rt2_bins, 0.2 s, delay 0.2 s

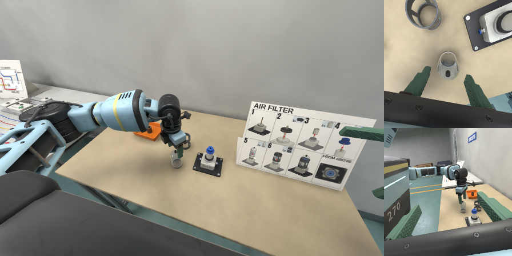R 342 -231 1226, 6 100 -7, 99 -5 9, 110. L 453 182 975, 1 0 -100, -60 -80 -1, 67. Base. Head 15 42. Camera 140 22 1409, 71 20 -67, 26 -96 0

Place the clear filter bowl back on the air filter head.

0 128 128 128 128 128 128 0 128 128 107 128 128 128 101 128 128 128 128 128
